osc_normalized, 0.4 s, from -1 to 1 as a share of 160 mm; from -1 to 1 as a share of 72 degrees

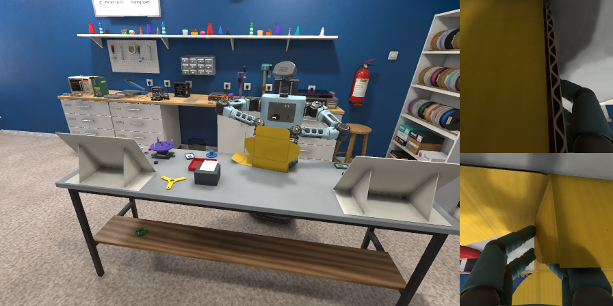R 508 -108 40, 64 3 -77, -5 100 0, 0, tips 19 -6 130, 19 7 130, -19 7 130, -19 -5 130. L 540 104 28, 65 -4 -76, 6 100 0, 4, tips 18 12 128, 19 -8 129, -19 -8 128, -19 12 130. Base. Camera 1759 105 637, -87 -26 -42, -30 96 2

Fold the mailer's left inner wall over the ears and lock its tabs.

[-0.002, 0.000, 0.001, 0.000, 0.000, 0.000, 1.00, 0.000, 0.000, 0.000, 0.000, 0.000, 0.000, 0.000, 0.000, 0.000, 0.000, 0.000, 0.000, 0.001, -0.001, 0.005, 0.003, 0.088, 0.002, 1.00, 0.000, 0.000, 0.000, 0.000, 0.000, 0.000, 0.000, 0.000, 0.000, 0.000, 0.000, 0.000, 0.000, 0.000, 0.000]
